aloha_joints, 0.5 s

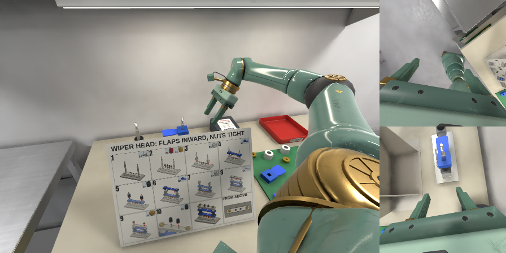R joints 103 85 -102 71 -88 95 -106, 426 -562 202, 25 43 -87, 86 -52 -1, 64. L joints 145 52 -118 98 163 -123 84, 424 303 402, 0 0 -100, 0 -100 0, 110. Torso joints 394. Base. Head -49 35. Camera 105 -66 568, 54 -61 -58, -75 -66 0
[2.529, 0.903, -2.067, 1.714, 2.850, -2.145, 1.464, 1.00, 1.804, 1.489, -1.785, 1.235, -1.528, 1.662, -1.846, 0.59, 0.394, 0.000, 0.000, 0.000, -0.850, 0.619]

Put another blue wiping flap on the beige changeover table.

[2.532, 0.901, -2.067, 1.714, 2.853, -2.147, 1.466, 1.00, 1.878, 1.326, -1.787, 1.326, -1.528, 1.541, -1.462, 0.59, 0.394, 0.000, 0.000, 0.000, -0.848, 0.620]
